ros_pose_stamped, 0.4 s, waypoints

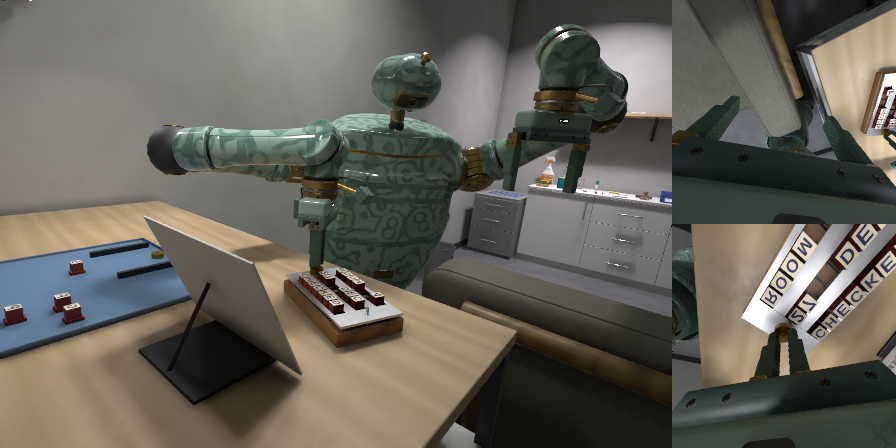R 420 -226 63, 0 0 -100, 92 -39 0, 12. L 512 143 231, 0 0 -100, 0 -100 0, 110. Base. Camera 1079 -331 301, -95 20 -24, 19 98 6
right_pose: {position: {x: 0.4200, y: -0.2264, z: 0.0629}, orientation: {x: 0.833, y: 0.554, z: 0.000, w: 0.001}}
right_gripper: {position: 0.0119}
left_pose: {position: {x: 0.5122, y: 0.1425, z: 0.2313}, orientation: {x: -1.000, y: 0.000, z: 0.001, w: 0.000}}
left_gripper: {position: 0.1100}
base: {forward: 0.0000, left: 0.0000, turn_left: 0.000}

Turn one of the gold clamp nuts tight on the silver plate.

right_pose: {position: {x: 0.4202, y: -0.2262, z: 0.0626}, orientation: {x: 0.502, y: 0.865, z: -0.002, w: 0.004}}
left_pose: {position: {x: 0.5123, y: 0.1425, z: 0.2312}, orientation: {x: -1.000, y: 0.000, z: 0.001, w: 0.000}}
base: {forward: 0.0000, left: -0.0001, turn_left: 0.000}
